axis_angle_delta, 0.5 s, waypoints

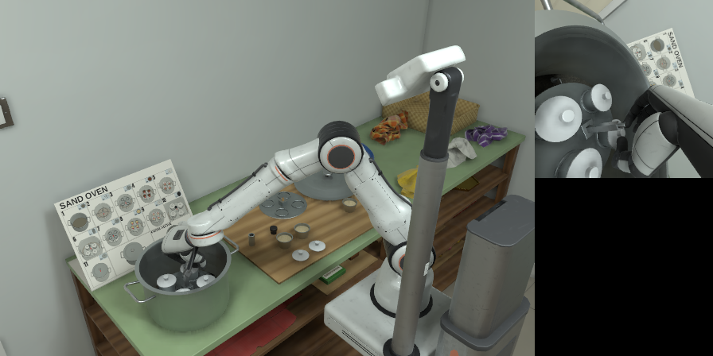R 578 371 95, 19 -39 -90, 91 41 1, 9, tips 24 45 155, 25 88 157, 9 62 105, -14 57 93, -30 55 84. Base. Camera -504 925 1110, 67 -54 -51, -64 -77 -2

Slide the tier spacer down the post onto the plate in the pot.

position: 0.0 0.0 10.7; gripper: 0.9; thumb: 0.0 0.0 0.0; index: 0.0 -0.1 0.0; middle: 0.0 0.0 0.0; ring: 0.0 0.0 0.0; little: 0.1 -0.1 -0.1
base: 0.0 0.0 0.0
